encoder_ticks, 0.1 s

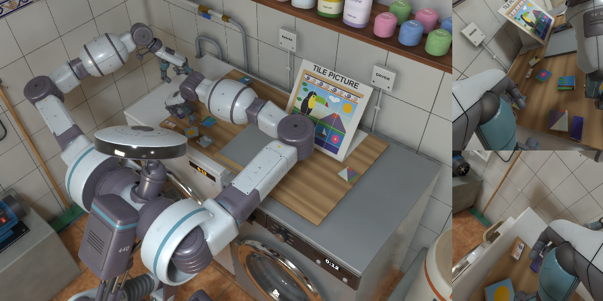R joints 133 5 -89 102 87 -55 1, 556 336 79, 17 0 -99, -11 99 -2, 43, tips 22 15 149, 22 101 150, 9 54 93. L joints 149 83 -100 103 113 -70 -31, 664 463 145, 0 1 -100, -65 76 0, 37, tips 23 -18 142, 23 -98 144, 8 -54 93. Torso joints 284. Base. Camera -248 -791 1314, 46 51 -73, 68 -73 -8
3558,2106,1037,3214,3036,1425,2058,43,22,15,149,22,101,150,9,54,93,3740,2990,916,3220,3339,1255,1699,37,23,-18,142,23,-98,144,8,-54,93,284,0,0,2048

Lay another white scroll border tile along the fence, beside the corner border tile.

3558,2045,1023,3195,2978,1453,2109,43,22,15,149,22,101,150,9,54,93,3740,2990,916,3221,3339,1256,1700,37,23,-19,142,23,-98,144,8,-54,93,284,0,0,2048
